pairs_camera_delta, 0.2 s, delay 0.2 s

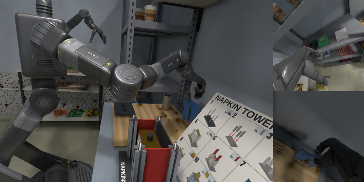R 289 27 738, 1 95 32, 98 -7 17, 20, tips 15 29 124, 23 64 126, 6 65 126, -10 40 66, -21 39 60. L -323 -411 1212, -9 95 30, -88 6 -46, 96, tips 15 12 123, 21 -106 124, 4 -106 125, -13 -107 122, -28 -104 102. Base. Camera 399, 9 -95 -30

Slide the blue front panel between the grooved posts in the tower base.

R: position x=-4 y=+25 z=+8 rotation rx=-0.3 ry=+0.6 rz=-0.3 grip=-8 thumb thumb_x=+0 thumb_y=+4 thumb_z=+0 index index_x=+0 index_y=-6 index_z=-1 middle middle_x=+0 middle_y=-6 middle_z=-1 ring ring_x=+0 ring_y=+0 ring_z=+0 little little_x=+0 little_y=+0 little_z=+0 | L: position x=+0 y=+0 z=+0 | base forward=+0 left=+0 turn_left=+0.0
